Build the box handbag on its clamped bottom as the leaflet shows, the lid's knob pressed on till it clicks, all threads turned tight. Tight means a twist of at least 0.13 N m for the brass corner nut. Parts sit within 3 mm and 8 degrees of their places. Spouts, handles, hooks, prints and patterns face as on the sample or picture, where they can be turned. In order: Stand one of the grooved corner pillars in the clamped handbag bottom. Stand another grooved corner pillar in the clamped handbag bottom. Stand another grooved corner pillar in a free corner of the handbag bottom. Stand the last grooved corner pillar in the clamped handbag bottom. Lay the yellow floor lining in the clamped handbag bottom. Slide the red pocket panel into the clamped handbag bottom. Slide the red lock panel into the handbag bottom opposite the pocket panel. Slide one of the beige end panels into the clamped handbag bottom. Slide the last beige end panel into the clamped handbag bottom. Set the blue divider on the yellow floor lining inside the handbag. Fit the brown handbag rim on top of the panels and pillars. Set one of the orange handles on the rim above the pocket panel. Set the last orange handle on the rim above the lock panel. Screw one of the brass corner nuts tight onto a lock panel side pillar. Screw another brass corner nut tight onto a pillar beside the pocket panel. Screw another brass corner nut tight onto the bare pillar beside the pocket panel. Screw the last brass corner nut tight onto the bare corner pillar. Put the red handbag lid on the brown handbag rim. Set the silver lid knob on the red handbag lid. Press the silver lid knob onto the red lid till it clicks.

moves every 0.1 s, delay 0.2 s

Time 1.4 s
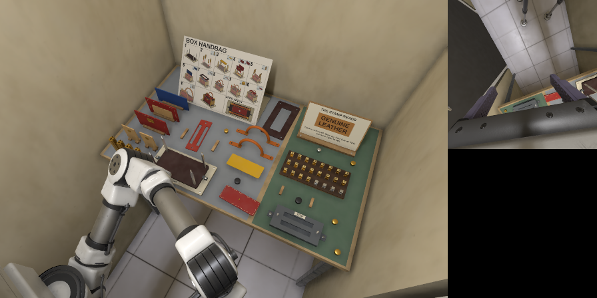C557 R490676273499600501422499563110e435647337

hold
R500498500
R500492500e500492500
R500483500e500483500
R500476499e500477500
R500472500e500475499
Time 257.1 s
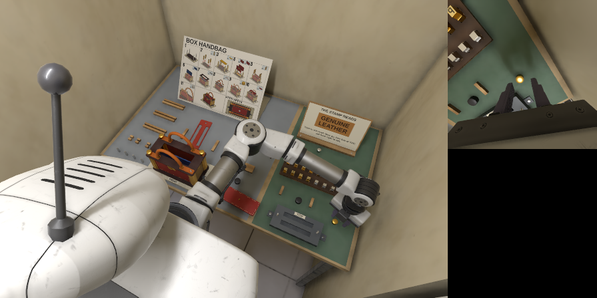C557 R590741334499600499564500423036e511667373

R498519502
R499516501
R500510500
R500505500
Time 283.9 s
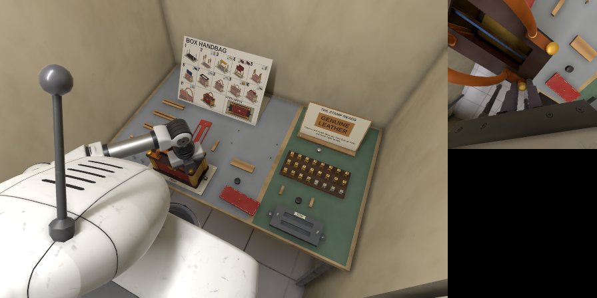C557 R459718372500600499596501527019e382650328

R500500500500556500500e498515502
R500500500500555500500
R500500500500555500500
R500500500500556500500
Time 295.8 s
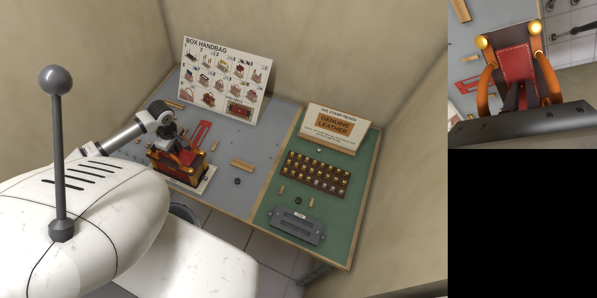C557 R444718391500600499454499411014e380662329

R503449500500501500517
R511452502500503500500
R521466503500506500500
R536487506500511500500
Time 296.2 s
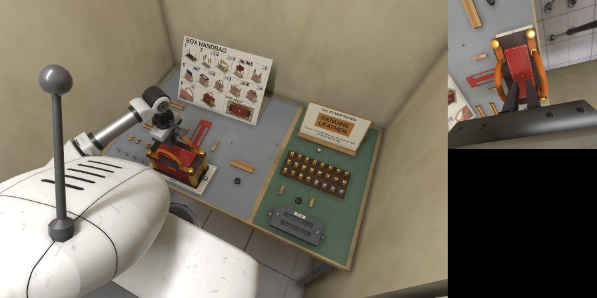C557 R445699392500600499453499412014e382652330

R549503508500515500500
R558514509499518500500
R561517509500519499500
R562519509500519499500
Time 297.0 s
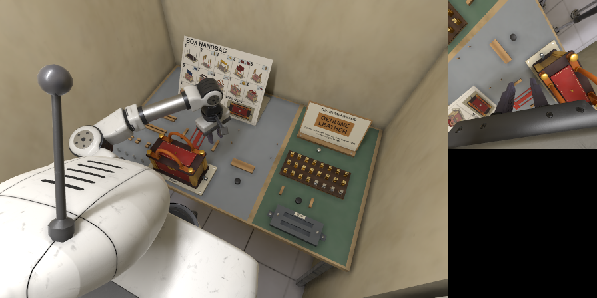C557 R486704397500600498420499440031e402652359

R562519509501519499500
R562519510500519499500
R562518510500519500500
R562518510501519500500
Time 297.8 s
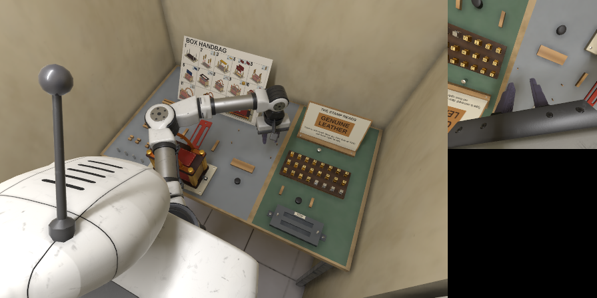C557 R536720404499600499400499490031e446660384

R562519510501519499500
R562518510501519499500
R560518511501519500500
R557518510501518500500
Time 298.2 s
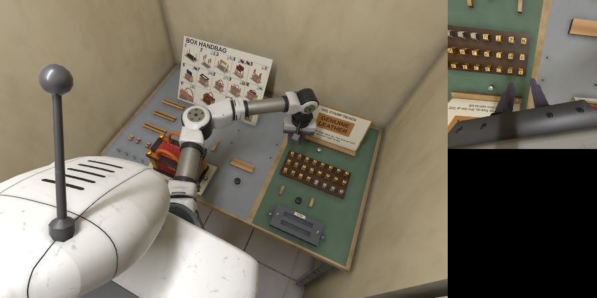C557 R565728408500600499402500521031e479666385

R553517509501516499500
R542514508501513499500
R530513506500509499500
R516514504500505499500
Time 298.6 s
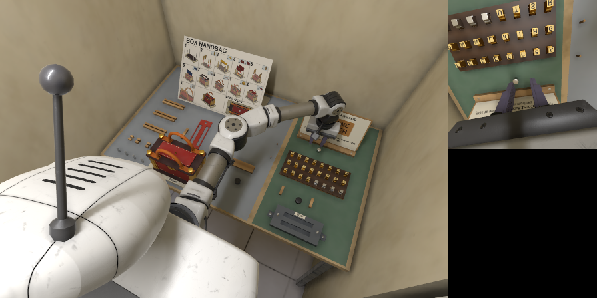C557 R587735411499600499410500543031e504671377

R505515502
R500511502501500500500
hold
hold
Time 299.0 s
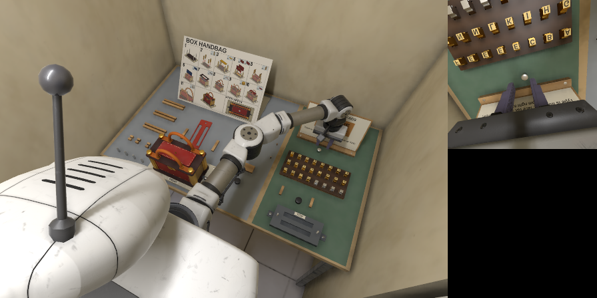C557 R591740412500600499412500547031e510674373

hold
hold
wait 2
R498507500
R496515500
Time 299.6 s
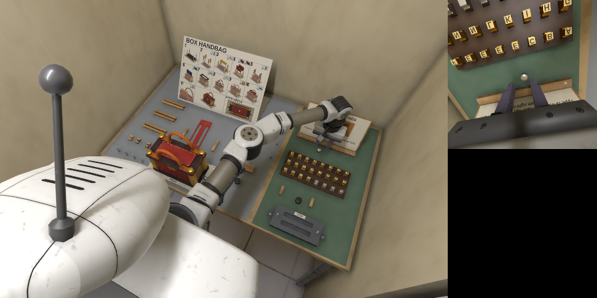C557 R591740412500600499412500547031e510674373

R496520500
R497520499501500500500
R499516499
R500510500
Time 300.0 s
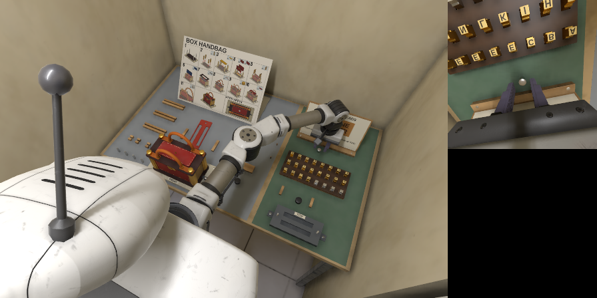C557 R589747412500600500412500547031e509677374

R500505501
R500502500
hold
R500500500500500500468
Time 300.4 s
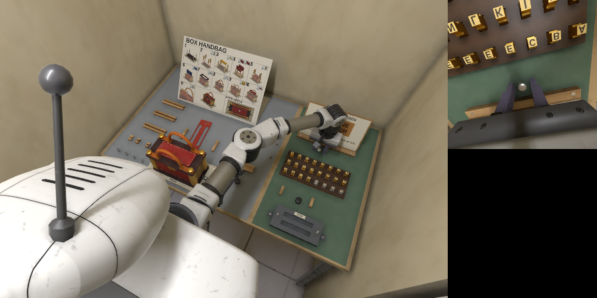C557 R589750412500600500412500547031e509678373

hold
hold
hold
hold
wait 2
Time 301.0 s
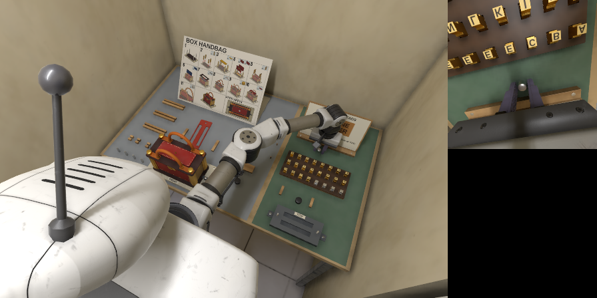C557 R589750412500600500412500547015e509678373

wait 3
R500489500
R499477500
R494468499500498500500
R486467497499495500500
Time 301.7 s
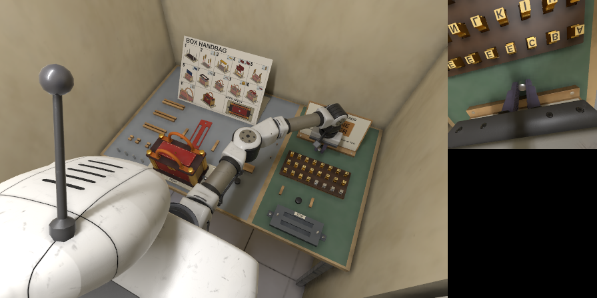C557 R589746412500600500411499547015e508676374

R471471496499490500500
R457477494499485500500
R446480493500481500500
R441480491500479501500
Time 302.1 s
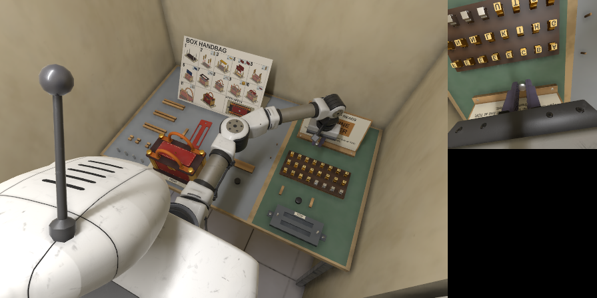C557 R579734410500600500406500535015e494669381

R439480491499478501500e434489509
R439480491499478501500e436490504
R439480491499478500500e439489500
R440480491499478500500e439487495
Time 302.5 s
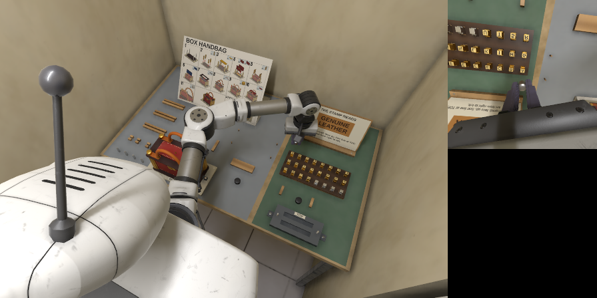C557 R557727408500600501400500509015e474665385

R439481491499479500500e441489491
R439480491499479501500
R439480491499478501500
R440479491500478500500
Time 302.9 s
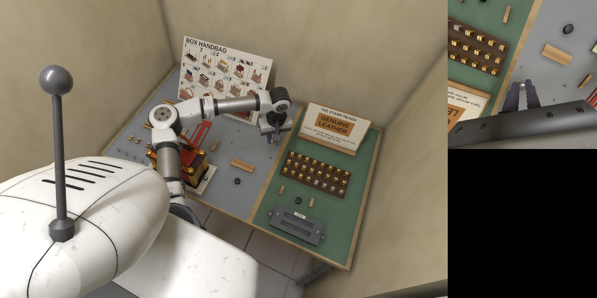C557 R530718404500600500403500475015e442659383

R440479491500478500500
R439480492500478500500
R439480492499478500500
R439480492499479500500
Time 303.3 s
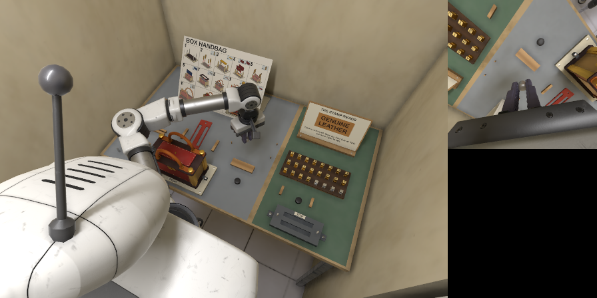C557 R508711401500600501413500450015e425655376

R440480491499479501500
R441480491500479501500
R444481492500480500500
R449484493500482500500
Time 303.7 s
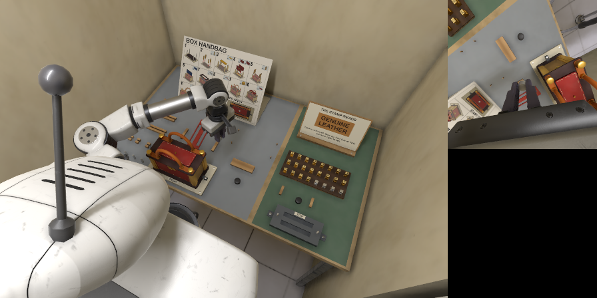C557 R483703397499600500432499427015e405651362

R459493494499485500500
R470504496500489501500
R483519498500494501500
R493528499
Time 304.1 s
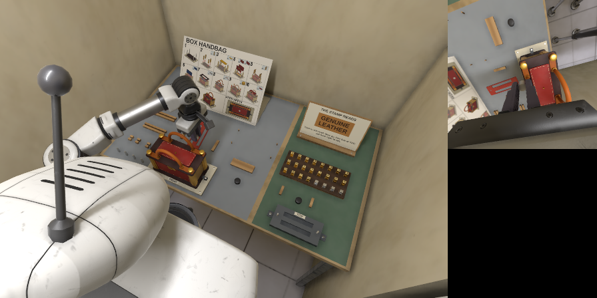C557 R464698395500600500451500413015e391648346

R498529500500499500500
R500522500
R500512500
hold
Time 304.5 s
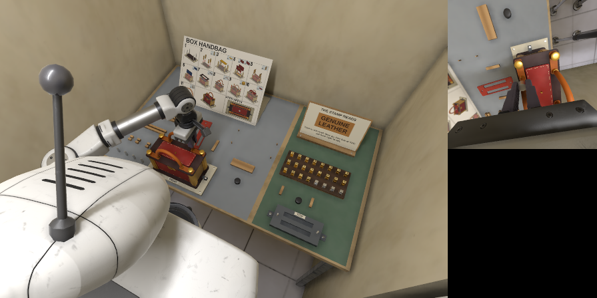C557 R461709394499600500455500411015e388654343

hold
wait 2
R499500501500500500500
hold
hold
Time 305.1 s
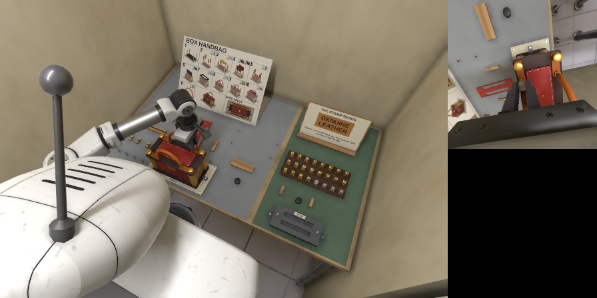C557 R461710394499600500455500411015e388654343

R499490501
R499479501
R499466500
R498461499
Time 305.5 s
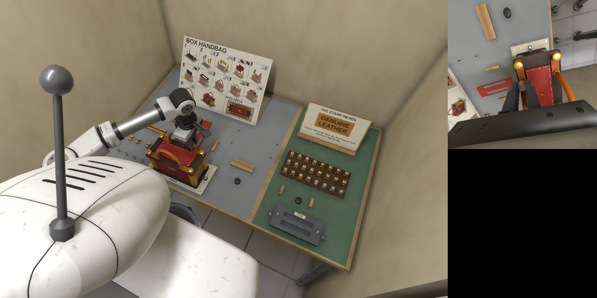C557 R461706395499600500455500411015e388652343

R491467498
R482481497
R471500495
R465515495
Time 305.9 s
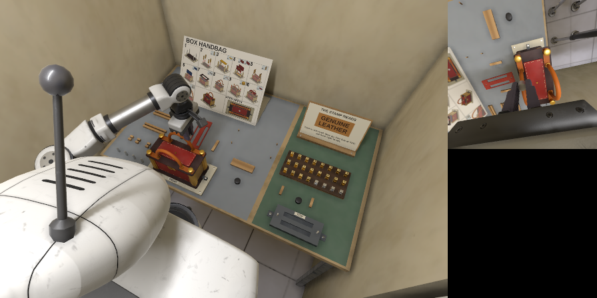C557 R459694394499600500455500411015e388647341

R468526495
R477530497
R487532498
R493532499
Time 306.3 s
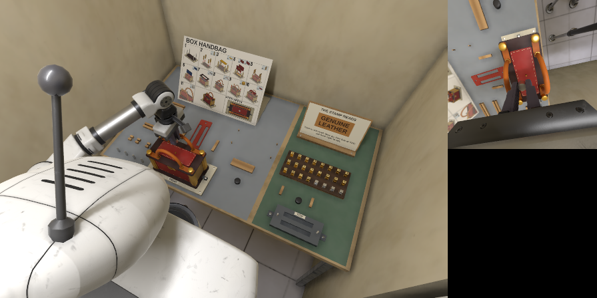C557 R446700392499600500455500411015e382652331

R498526500
R499519500
R500510500
hold
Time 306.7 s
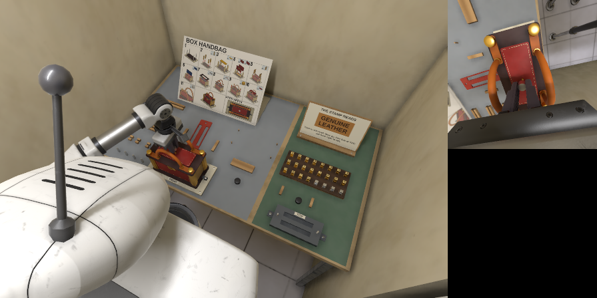C557 R443713392499600500455500411015e380659329

hold
R500500500
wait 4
R500504500499500500500
R500507499
R500509499
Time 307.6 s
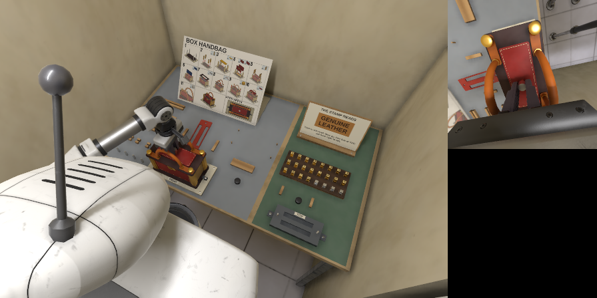C557 R443714392499600500455499411015e380660329

R500508500
R500506500
hold
hold
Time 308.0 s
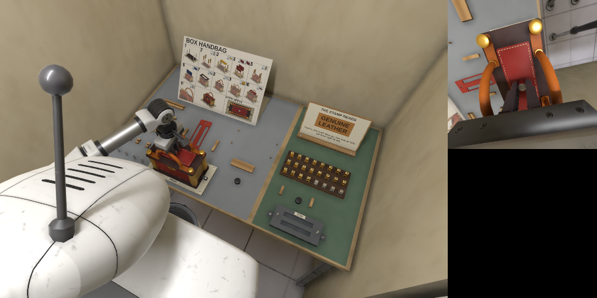C557 R443717392499600499455499411015e380661329

R500502500500500500510
hold
hold
hold
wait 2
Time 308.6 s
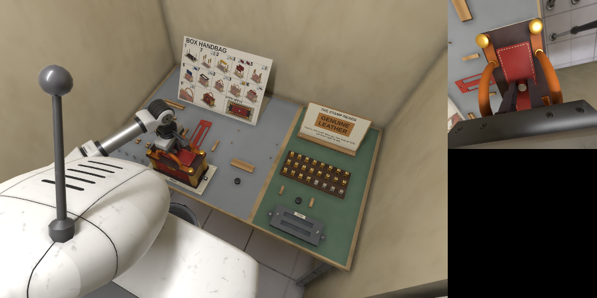C557 R443718392499600499455499411025e380661329

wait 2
R500495500
R500489500
R500487500
R500490500
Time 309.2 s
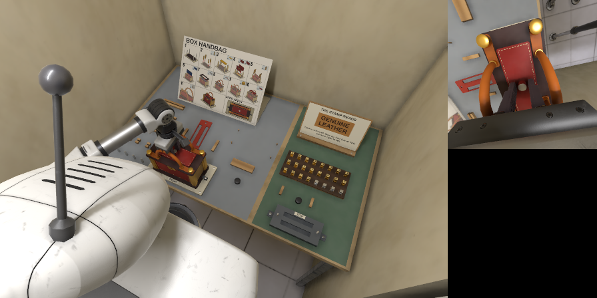C557 R444716392499600499455499411025e380660329

R500494500
hold
hold
R500501500500500500475
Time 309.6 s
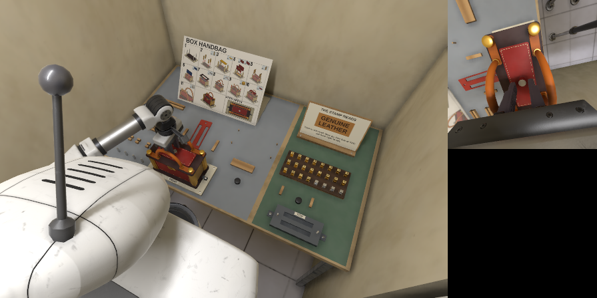C557 R443713392499600499455499411025e380659329

hold
hold
hold
hold
hold
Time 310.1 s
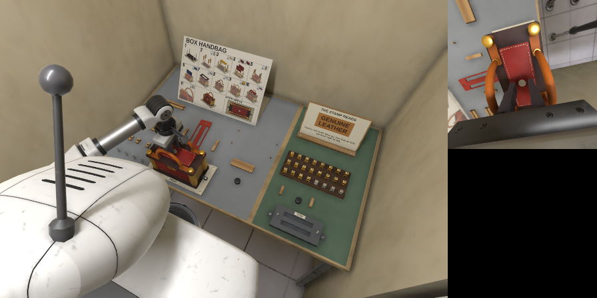C557 R443713392499600499455499411018e380659329

hold
R500503500
R500506500
R500507500
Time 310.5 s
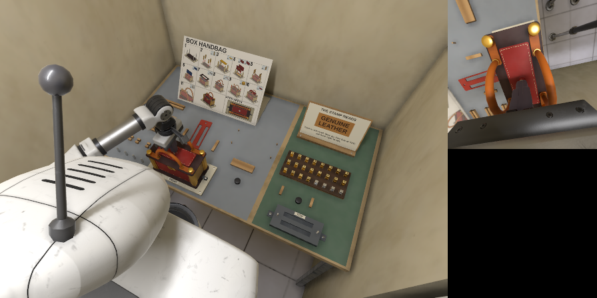C557 R443713392499600499455499411000e380659329

R500508500
R500510500
R500513500499500500500
R500515500
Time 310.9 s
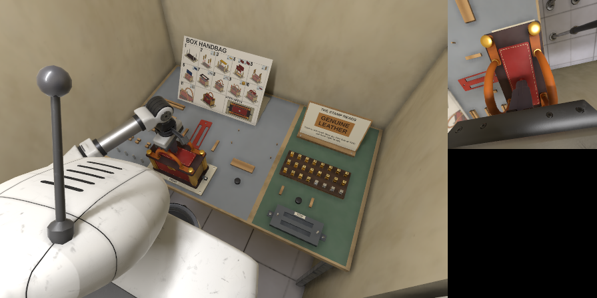C557 R443714392499600500455500411000e380659329

R500517500
hold
hold
R500507500
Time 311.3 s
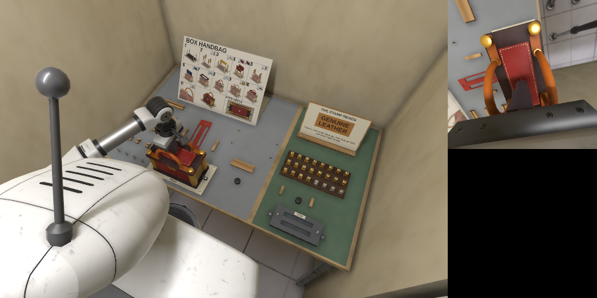C557 R443714392499600500455500411000e380659329

R500495500
R500474500e501490500
R500452499
R501442497
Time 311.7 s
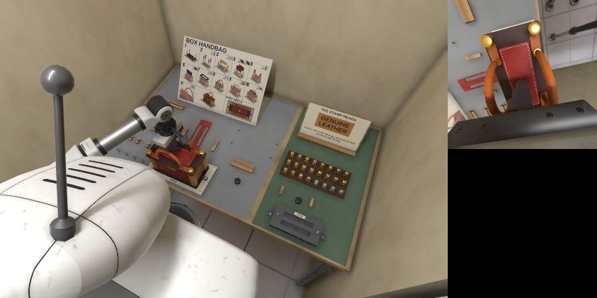C557 R443713392499600499455499411000e380659329

R502445495500500500540
R504451484500500500540e505460485
R506457472500500500540e503461476
R507463466500500500540e502471475
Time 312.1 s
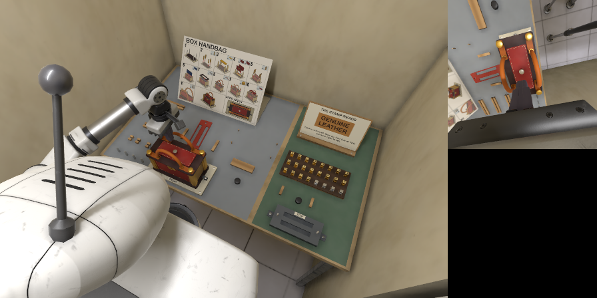C557 R444688389499600499455499411000e382645327

R507469469499500499540
R505478476499500500540
R504485484500500500540
R502493491500500500540
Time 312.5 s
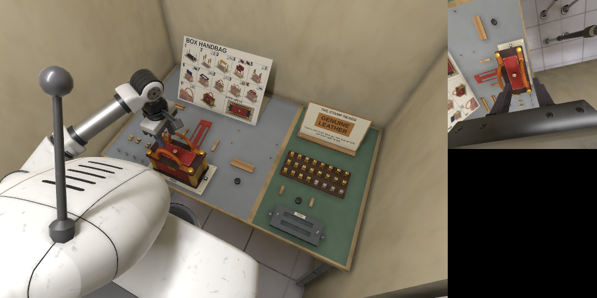C557 R446676378500600499455499411051e382637319

R501498497499500500538
hold
R500500501
hold
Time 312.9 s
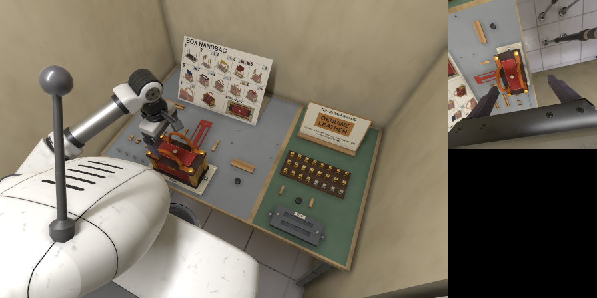C557 R447673375499600499455499411108e382636317

hold
hold
hold
hold
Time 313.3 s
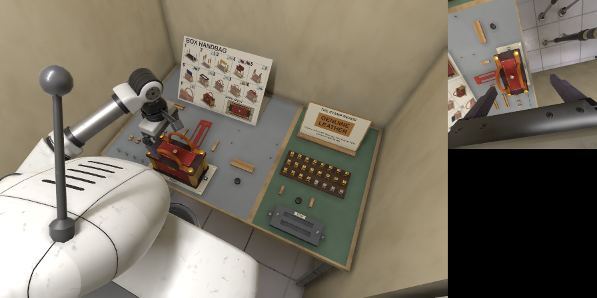C557 R447673375499600499455499411110e382635317

hold
hold
hold
hold
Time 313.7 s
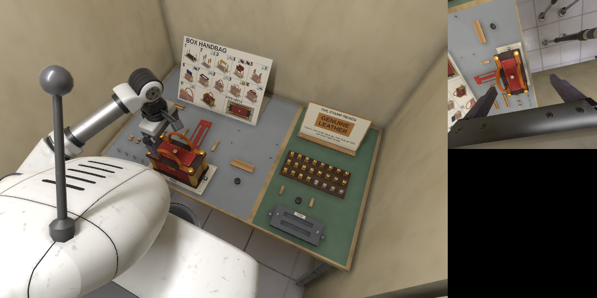C557 R447673375499600499455499411110e382636317

done
